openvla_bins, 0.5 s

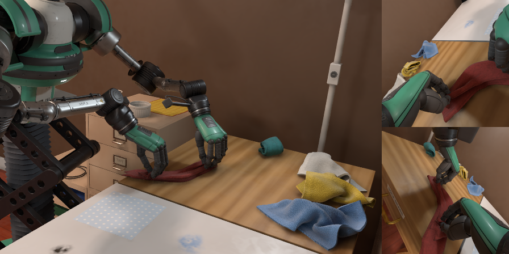R -106 118 1082, 0 95 32, 100 1 -5, 0, tips 16 43 122, 21 58 125, 4 56 125, -12 54 121, -28 55 109. L 43 104 1152, -6 94 33, -58 -30 76, 0, tips 15 -43 122, 21 -58 125, 4 -56 125, -12 -53 122, -27 -55 109. Base. Camera 670, 7 -94 -33

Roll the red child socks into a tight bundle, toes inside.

124 128 128 128 128 128 52 127 116 130 128 136 129 128 134 128 128 135 128 128 135 128 128 128 128 128 128 128 49 128 139 130 128 120 129 128 122 128 128 121 128 128 122 128 128 128 128
